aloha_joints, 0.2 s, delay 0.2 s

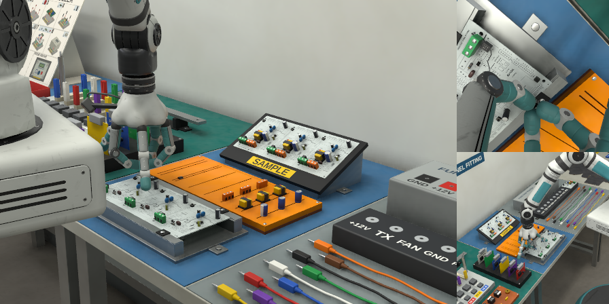R joints -47 46 100 0 34 51, 425 398 40, 0 0 -100, 100 -5 0, 6, tips 0 -9 133, 112 -36 129, 7 9 133, -7 9 133, -108 -36 134. Torso joints 736. Base. Camera -56 -691 488, 50 80 -33, 85 -52 1
[-0.829, 0.794, 1.753, -0.006, 0.590, 0.886, 0.04, 0.000, -0.009, 0.133, 0.112, -0.036, 0.129, 0.007, 0.009, 0.133, -0.007, 0.009, 0.133, -0.108, -0.036, 0.134, 0.736, 0.000, 0.000, 0.000]

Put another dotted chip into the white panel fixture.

[-0.830, 0.764, 1.815, -0.031, 0.549, 0.901, 0.01, 0.000, -0.008, 0.132, 0.111, -0.036, 0.129, 0.006, 0.008, 0.132, -0.006, 0.007, 0.132, -0.110, -0.036, 0.133, 0.736, 0.000, 0.000, 0.000]
